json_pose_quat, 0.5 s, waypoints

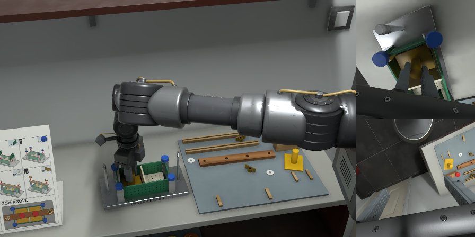R 381 -62 450, 0 0 -100, 0 100 0, 110. L 357 696 70, 0 0 -100, 94 -33 0, 20. Base. Camera -712 527 1066, 81 2 -59, 1 -100 -1
{"right": {"position": [0.381, -0.062, 0.450], "rotation": [0.000, 0.000, -1.000, 0.000], "gripper": 0.110}, "left": {"position": [0.357, 0.696, 0.070], "rotation": [0.001, -0.815, -0.580, 0.000], "gripper": 0.020}, "base": [0.000, 0.000, 0.000]}

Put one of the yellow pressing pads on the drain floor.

{"left": {"position": [0.358, 0.696, 0.068], "rotation": [0.001, -0.814, -0.581, 0.000], "gripper": 0.032}}
